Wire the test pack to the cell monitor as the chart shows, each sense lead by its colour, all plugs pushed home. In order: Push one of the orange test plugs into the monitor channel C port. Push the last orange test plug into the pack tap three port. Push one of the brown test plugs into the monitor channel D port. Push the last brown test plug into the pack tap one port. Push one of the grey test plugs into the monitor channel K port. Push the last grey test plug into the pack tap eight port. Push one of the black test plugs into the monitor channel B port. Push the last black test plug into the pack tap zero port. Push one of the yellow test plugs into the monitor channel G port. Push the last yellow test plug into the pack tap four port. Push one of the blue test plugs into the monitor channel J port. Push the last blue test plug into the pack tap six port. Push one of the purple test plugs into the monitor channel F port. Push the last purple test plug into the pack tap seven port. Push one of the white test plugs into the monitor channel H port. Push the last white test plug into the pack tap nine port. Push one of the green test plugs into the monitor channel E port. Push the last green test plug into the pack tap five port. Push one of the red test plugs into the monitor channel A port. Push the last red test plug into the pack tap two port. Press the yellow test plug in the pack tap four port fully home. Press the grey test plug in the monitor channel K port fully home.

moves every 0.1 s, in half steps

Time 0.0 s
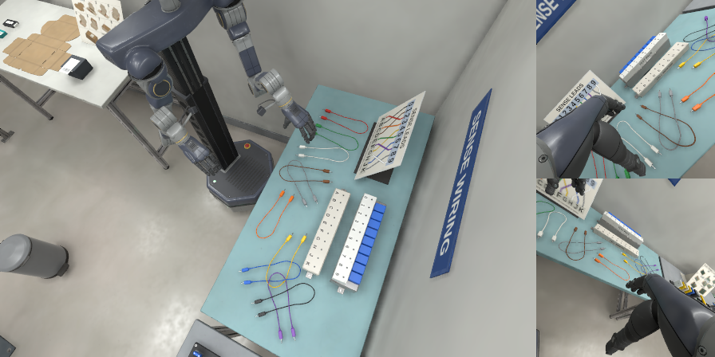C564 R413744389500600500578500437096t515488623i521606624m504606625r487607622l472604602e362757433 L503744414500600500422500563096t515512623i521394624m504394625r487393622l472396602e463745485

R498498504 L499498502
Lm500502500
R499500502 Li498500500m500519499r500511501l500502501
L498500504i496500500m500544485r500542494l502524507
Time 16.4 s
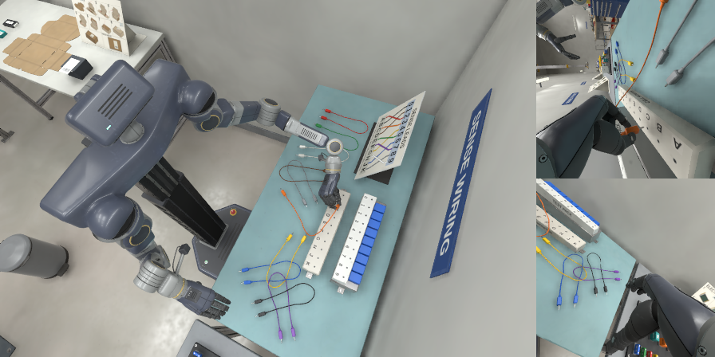C564 R427744264500600500590500457096t515488623i521606624m504606625r487607622l472604602e367757294 L538781350547566441578500563002t518466624i517442626m507455562r490457556l478459551e474731434

hold
L501506498502500496500
L503510497501500492500
L501510498t500490497e503498499
L498508499501500498500e503496499
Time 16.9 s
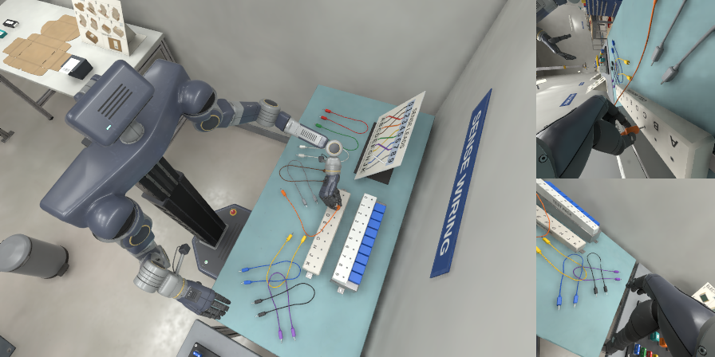C564 R427744264500600500590500457096t515488623i521606624m504606625r487607622l472604602e367757294 L539783349549564441578497563002t518466624i517442626m507455562r490457556l478459551e474731434

L499508502
L500508500
hold
Lt501488496i501512496
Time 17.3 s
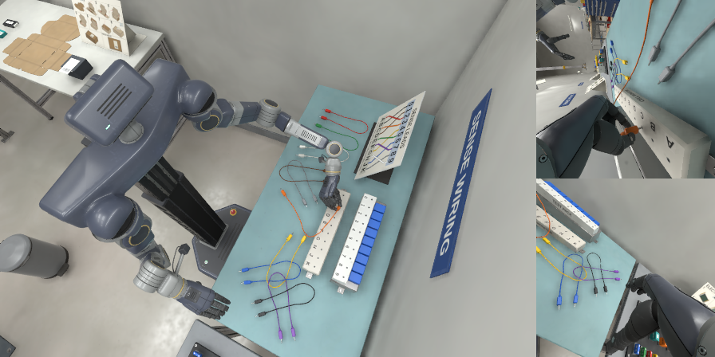C564 R427744263500600500590500457096t515488623i521606624m504606625r487607622l472604602e368757295 L539784349549564442578497563002t517465624i517442626m507455562r490457556l478459551e474732433

L497502501t502485495i502515494
Lt502483494i503517493
L499504502t503478491i504522490m500500501
L503512503t504467484i506532483r500500501
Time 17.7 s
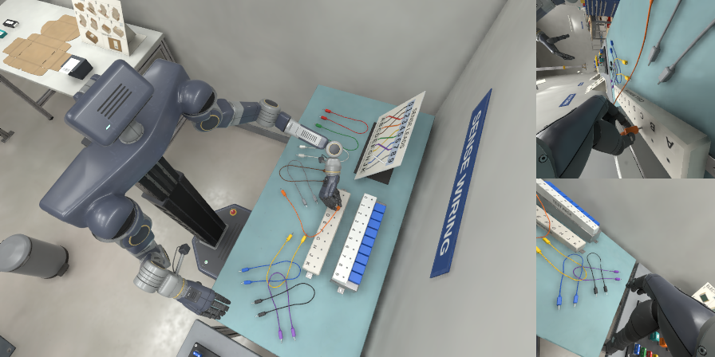C564 R427744263500600500590500457096t515488623i521606624m504606625r487607622l472604602e368757295 L539784349549564442578497563001t517465624i517443625m507455562r490457556l478459551e474732433

L506522507t505464481i507535479
L510530508i507536479r500499500
L509538510
L508536507t504466482i508537478m500500499r500500499
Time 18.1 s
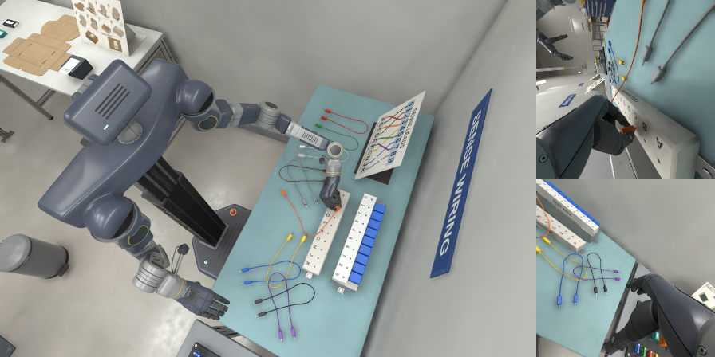C564 R427744263500600500590500457096t515488623i521606624m504606625r487607622l472604602e367757295 L540789350549564441578498562000t516462623i516441626m507455563r490457556l478459551e474733430

L508518507
Lt503468484
hold
hold
L501504503500500500500
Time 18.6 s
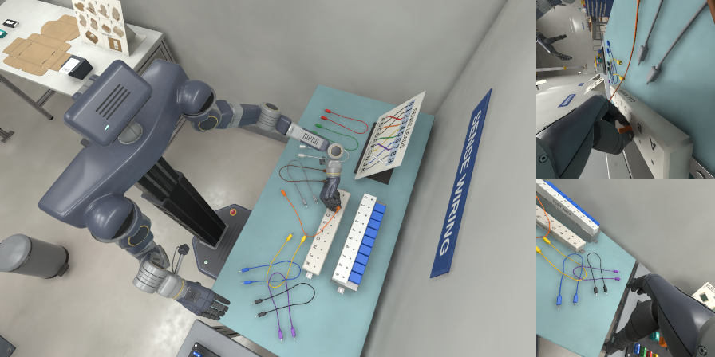C564 R427744263500600500590500457096t515488623i521606624m504606625r487607622l472604602e367757295 L540790350549564441578498562000t516461623i515440626m507455562r490457556l478459551e474733430

L497500501t502476489i506531485
L497498501t501491497i502511497
Lt500500499i500499500
Lt500501500i500498500
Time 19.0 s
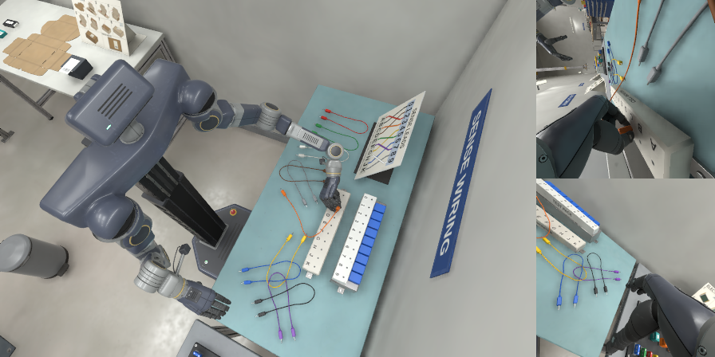C564 R428744264500600500590500457096t515488623i521606624m504606625r487607622l472604602e367757295 L540790350549564441578498562000t516462623i515438626m507455562r490457556l478459551e474733431

Lt500503500i499497500
Lt500504500i499497499
Lt500507501i500496499m500501505r500502504l500500503
Lt499506501i500498499m500501504r500501504l500501503
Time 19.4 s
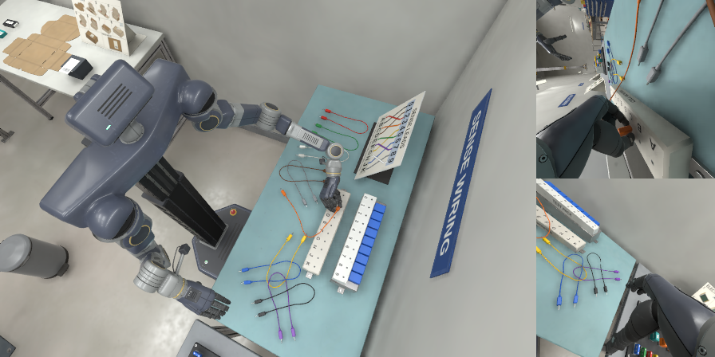C564 R428744264500600500590500457096t515488623i521606624m504606625r487607622l472604602e368757295 L540790350549564441578498562007t516467623i515434626m507455564r490458557l478459552e474733431

L498496499i500500499m500501507r500502507l501502506
L498488499t499502500i500501500l500501503
L496480498499500502500i500501500r500501505l500500503
L496474498m499500502r500500502l500500502e505490509
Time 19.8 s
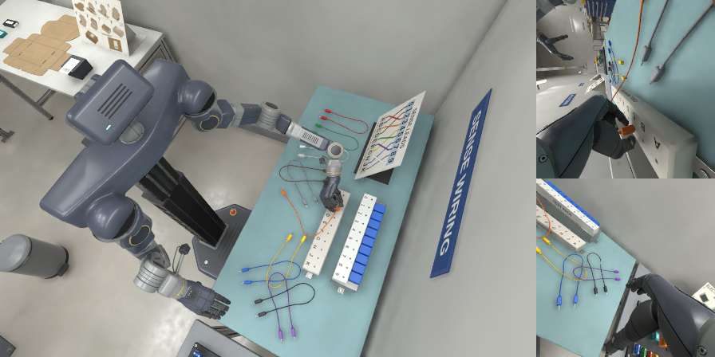C564 R427744264500600500590500457096t515488623i521606624m504606625r487607622l472604602e368757295 L540788350548564441578499562011t515471624i515434625m507457570r490460564l478460557e474733431

L497474501497500501500m499500502r500500502e506488511
L497474501m500500502l501500501e503492508
L496476500499500502500m500500502l501500501
L498484499m500500502
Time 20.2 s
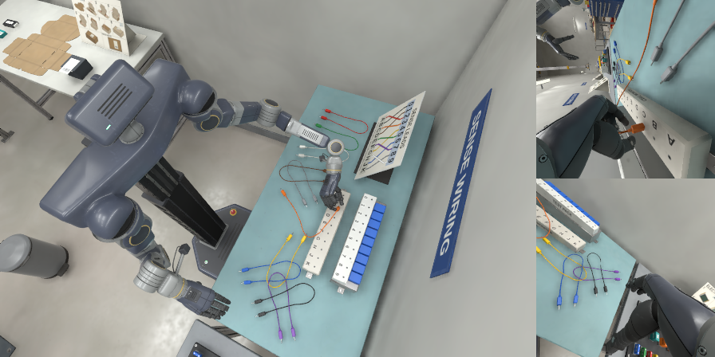C564 R427744264500600500590500457096t515488623i521606624m504606625r487607622l472604602e368757295 L540782350548564440578500562011t515471624i515434625m506457572r490460566l479460559e474731433

hold
hold
hold
L497500501
L497502501t500498500i500503500
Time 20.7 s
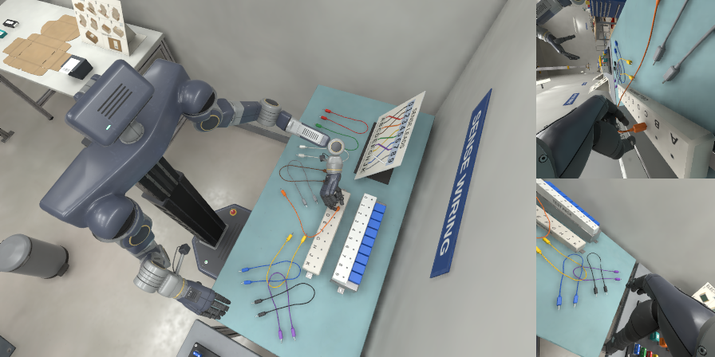C564 R427744263500600500590500457096t515488623i521606624m504606625r487607622l472604602e368757295 L540782350548564440578500562011t515471624i515434625m506457573r490460566l479460559e474731433

Lt500497500i500504500
Li500504500
Lt500497500i500505500
Li501505500
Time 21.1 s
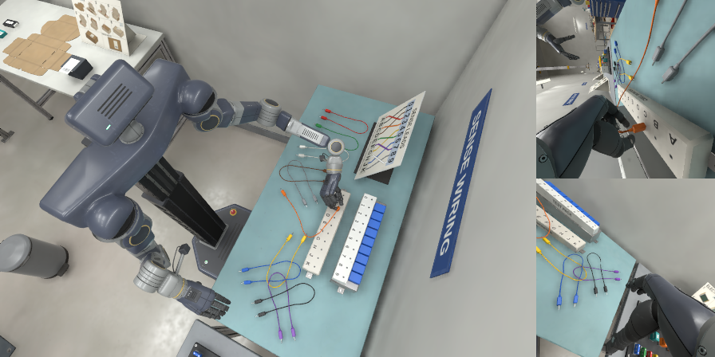C564 R427744264500600500590500457096t515488623i521606624m504606625r487607622l472604602e368757295 L540782350548564440578500562005t515468624i515439625m506457574r490460566l479460559e474731433

Lt500497500i501505500
Li501505500
Lt500497500i500505500m500500501
Lt500497501i499500500
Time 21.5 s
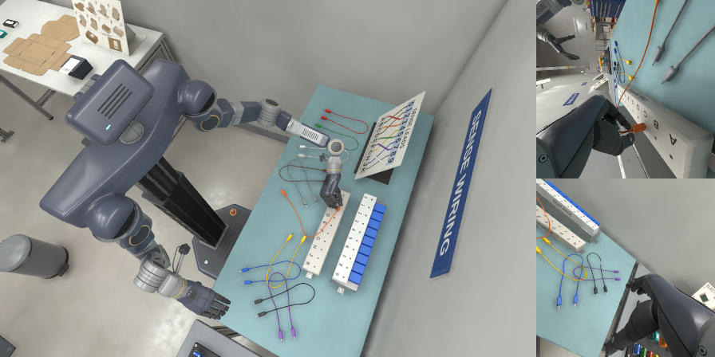C564 R427744264500600500590500457096t515488623i521606624m504606625r487607622l472604602e368757295 L540782350548564440578500562000t515465624i516444626m506457574r490460566l479460559e474731433

Lt500497501i500499500
L500500500498500499500t500496500
Lt500494500
Lt500494500
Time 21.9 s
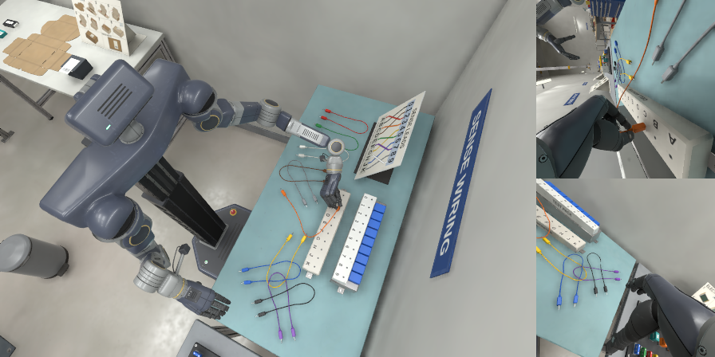C564 R427744264500600500590500457096t515488623i521606624m504606625r487607622l472604602e368757295 L540782350548564439578501562000t515461625i516443626m506457575r490460566l479460559e474731433

L497502501t500494498i501507498
L497506501t501483493i503520493m500500497r500500498l500500499
L500508500t503473487i505530486r500500497l500500497
L500510500t504469484i506532483m500500497r500500497
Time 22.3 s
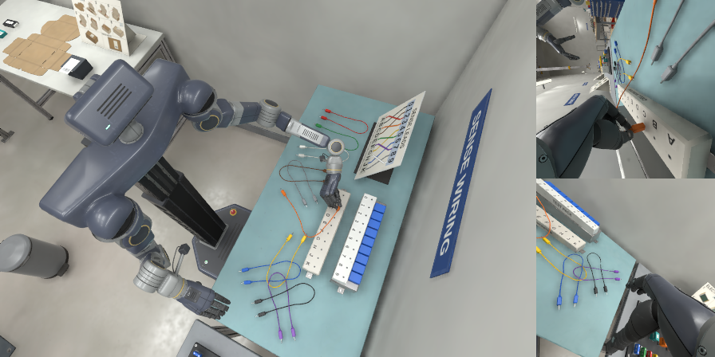C564 R427744264500600500590500457096t515488623i521606624m504606625r487607622l472604602e368757295 L540783350548563439578501562000t515459625i516444626m506457572r490460564l479460558e474731433

L501514503m500500497r500500497l501500498
L501516503m500500497r500500497l501499498
L501516503m500500497r500500497l501499498
L504516502m500500497r500500497l500500498
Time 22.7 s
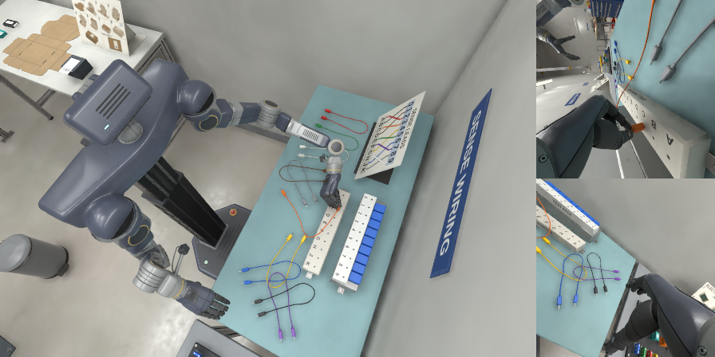C564 R427744263500600500590500457096t515488623i521606624m504606625r487607622l472604602e368757295 L540783350548563439578501562000t515458624i516444626m506457569r490460561l479460555e474732432

L504518502m500500497r500500497l500500498
L503518503i506532483m500500497l500500498
L505518504
Lm500499497r500499498l500499499
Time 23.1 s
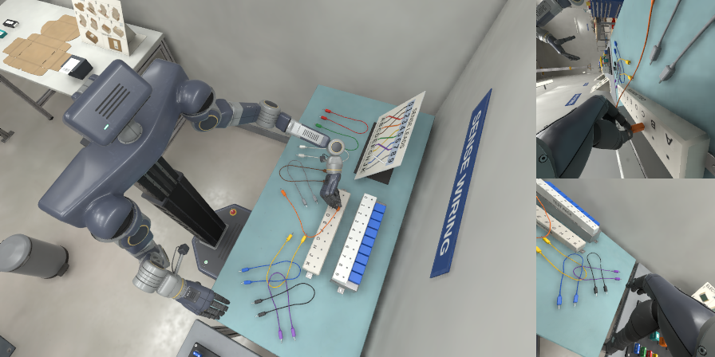C564 R427744263500600500590500457096t515488623i521606624m504606625r487607622l472604602e368757295 L540783350548563438579501562000t513457624i516444626m506456565r490460558l479460552e475732432

hold
hold
L502508501502500501500t506475488i506528486m500500501r500499500
L496500498500500500500t504490495i503513494m500500502r500500503l501501502
L496500498t502509500i500495499m500501507r500501507l501502506
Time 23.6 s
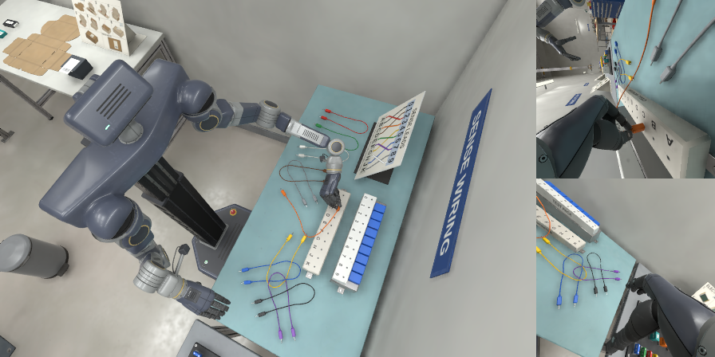C564 R427744263500600500590500457096t515488623i521606624m504606625r487607622l472604602e367757295 L540783350547563438579502562000t514459624i517445625m506456565r491459559l479459553e474732432

Lt502515501i499488500m500501505r500501505l500501504
L497500501t501516500i498487500r500500503l500501502
Lt500510500i498490500m500500502r500500502l500500502
Lt500503500i499497500m500500502
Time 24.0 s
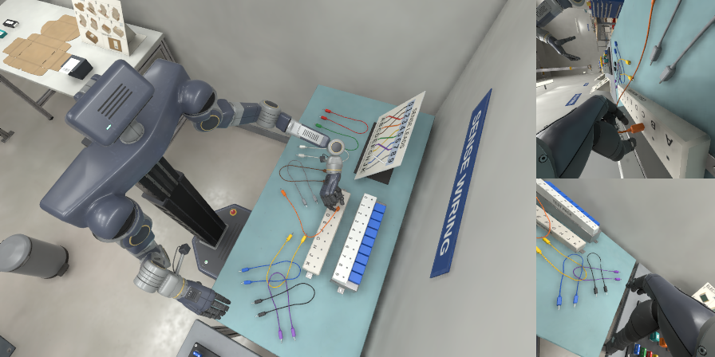C564 R427744264500600500590500457096t515488623i521606624m504606625r487607622l472604602e368757295 L540783350547563438579501562016t515474624i515431625m506457570r491460564l479461557e474732432

L495496502i500501500m500500502r499500502l500500502
L491480507m500500502r499500502l500500502
L485462515m500500502e493488527
L473444524507502505500m500500502r500500501e496474542
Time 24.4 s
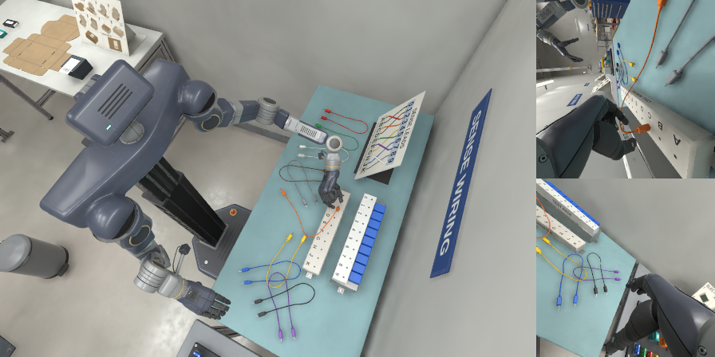C564 R428744263500600500590500457096t515488623i521606624m504606625r487607622l472604602e368757295 L538778352547563439579501562015t515474624i515432625m507457573r490460566l479461560e472731436

L463436526517502511500m500500502e501462544
L460444523525502517500e513452536
L460460518528504520500e523448522
L458474513530504521500e528450511
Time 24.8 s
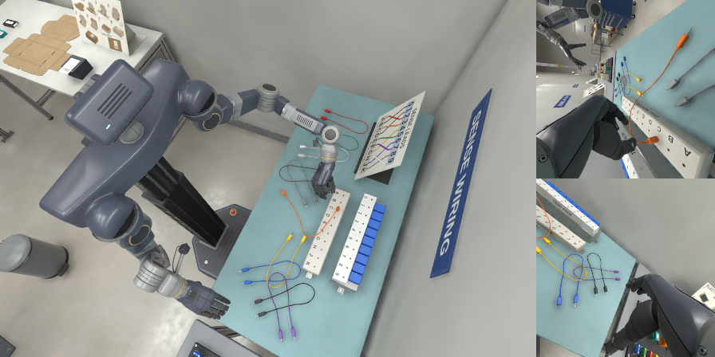C564 R427744264500600500590500457096t515488623i521606624m504606625r487607622l472604602e367757295 L529768358537579452580499560015t515474624i515432625m507457574r490460566l479461560e474722444

L458484509532504522500e528454505
L456494508530502521500e529460497
L455502505530502521500
L453508504530504521500
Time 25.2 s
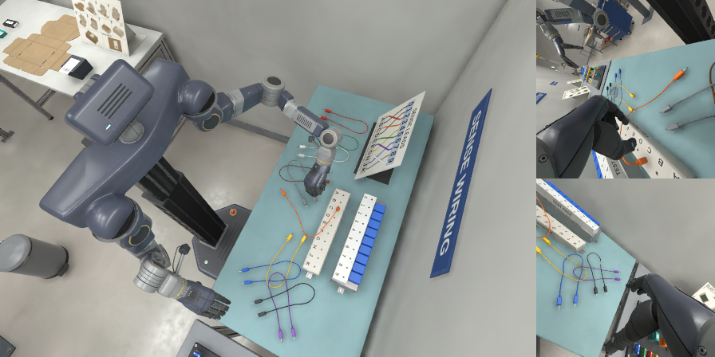C564 R427744264500600500590500457096t515488623i521606624m504606625r487607622l472604602e368757295 L519768360523593472581498558015t515474624i515432625m507457574r490460566l479461560e480713444

L454514503532504522500
L454518503532502522500
L454522501530502521500e529482471
L454524501530504521500
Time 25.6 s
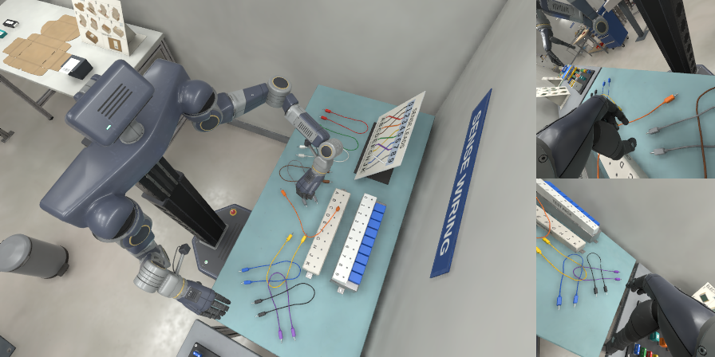C564 R428744264500600500590500457096t515488623i521606624m504606625r487607622l472604602e367757295 L510772362509599492583497556015t515474624i515432625m507457574r490460566l479461560e486708439

L454526501530504521500
L457528500530502521500
L459530500530502521500
L461530501530504521500
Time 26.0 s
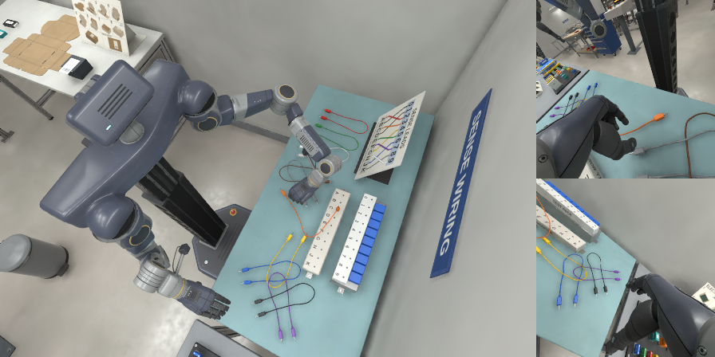C564 R427744263500600500590500457096t515488623i521606624m504606625r487607622l472604602e367757294 L500778363493599515584498554015t515474624i515432625m507457574r490460566l479461560e491709429

L463532500530504521500
L468532500531502519500e518512436
L471532503533502520500e514512434
L477532504530502521500e509516430
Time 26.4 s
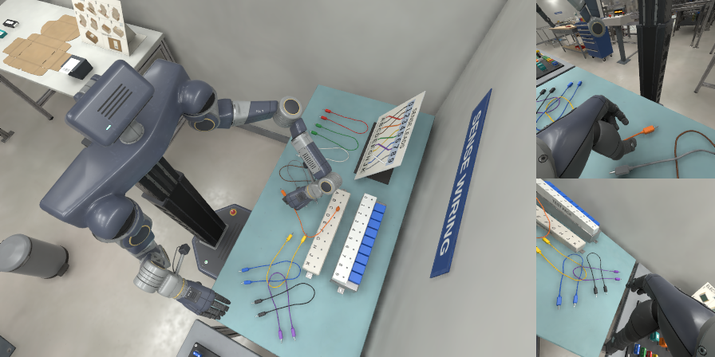C564 R427744263500600500590500457096t515488623i521606624m504606625r487607622l472604602e367757295 L492786364477588541586499551015t515474624i515432625m507457574r490460566l479461560e494711416

L483530504528502520500
L487524505524504516500
L491516505517502511500
L495508502508500506500
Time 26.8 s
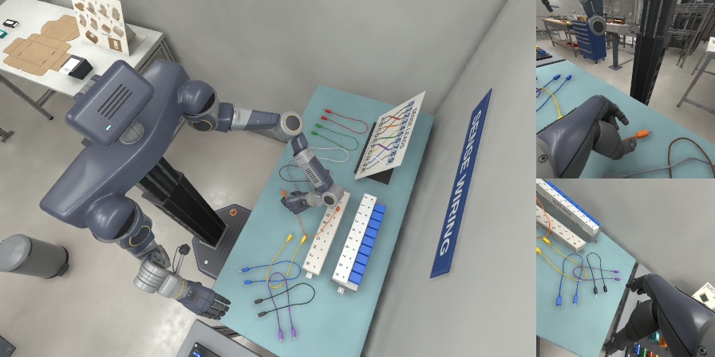C564 R427744263500600500590500457096t515488623i521606624m504606625r487607622l472604602e368757295 L490790366468577555587500550015t515474624i515432625m507457574r490460566l479461560e494716403

L497502501
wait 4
L499500502
hold
hold
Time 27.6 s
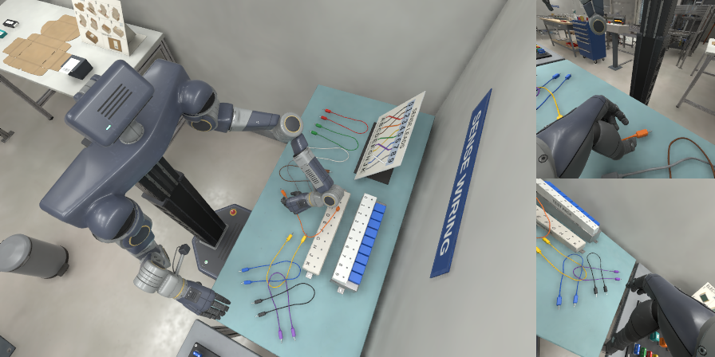C564 R427744263500600500590500457096t515488623i521606624m504606625r487607622l472604602e368757295 L490791366468577555587500550015t515474624i515432625m507457574r490460566l479461560e494716403

hold
L491504511
L486508523500502500500
L483512530
